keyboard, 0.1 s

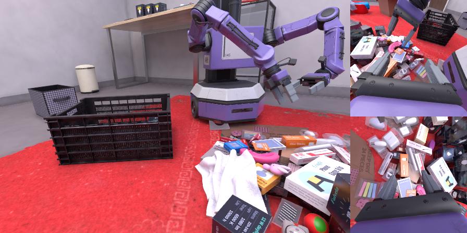R 466 199 702, 44 84 -31, 4 -36 -93, 66. L 580 177 797, -88 36 -31, -31 7 95, 94. Camera 461, -1 34 94, 100 4 0

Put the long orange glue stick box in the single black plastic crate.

R> d4 s6 i3 e1 l2
